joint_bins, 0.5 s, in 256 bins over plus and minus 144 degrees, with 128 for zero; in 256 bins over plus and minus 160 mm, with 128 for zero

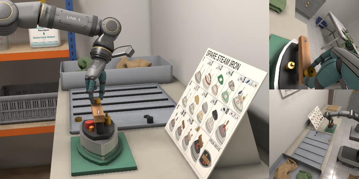R joints -34 53 -37 61 2 99 132, 508 44 152, 0 0 -100, -63 -78 0, 17, tips 13 19 104, 13 61 105, 6 37 54. Torso joints 539. Base. Camera 453 -1154 467, 14 96 -24, 99 -15 -4

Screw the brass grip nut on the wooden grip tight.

119 107 129 158 106 90 100 61 127 128 128 127 127 128 128 127 132 128 128 128 128
